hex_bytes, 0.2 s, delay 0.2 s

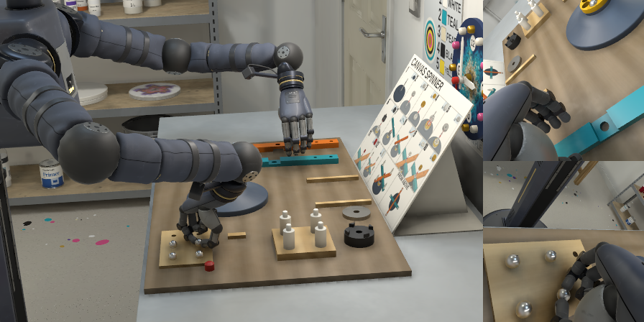R -111 706 1405, 0 100 0, -76 0 66, 4, tips 18 33 106, 19 60 108, 7 44 69, -10 40 61, -21 39 55. L 90 662 1837, 4 100 0, -2 0 100, 40, tips 15 -19 124, 21 -74 126, 4 -74 125, -12 -75 122, -27 -77 109. Base. Camera 1569, -2 35 94, 100 4 0

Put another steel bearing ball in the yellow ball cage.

7BF80575D80980C82AFF68008008008008008008008007E78018067F27FE8097F380080080080080080094F800800800800800800800800800800800800800800800800800800
